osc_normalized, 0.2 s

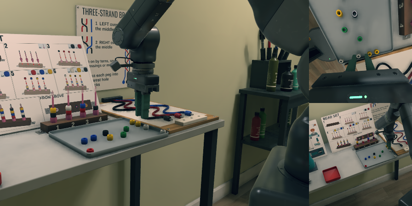R 552 -184 54, 0 0 -100, 88 -48 0, 25. Camera 96 579 272, 47 -86 -20, -88 -48 3

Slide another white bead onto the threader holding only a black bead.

[-0.053, -0.014, -0.066, 0.005, -0.001, 0.066, 0.53]
